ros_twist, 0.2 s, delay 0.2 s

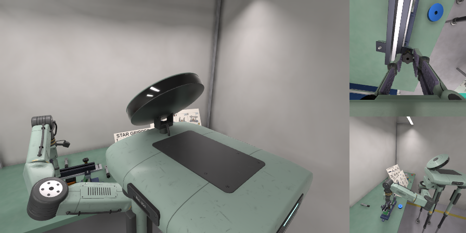R 631 274 1024, 0 0 -100, -100 3 0, 26. Base. Camera -287 359 1580, 69 -64 -33, -67 -74 3

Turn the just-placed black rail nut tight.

twist: {linear: {x: 0.002, y: 0.000, z: -0.001}, angular: {x: 0.03, y: -0.03, z: -2.10}}
gripper: {position: 0.000}
cmd_vel: {linear: {x: 0.000, y: 0.000}, angular: {z: 0.00}}
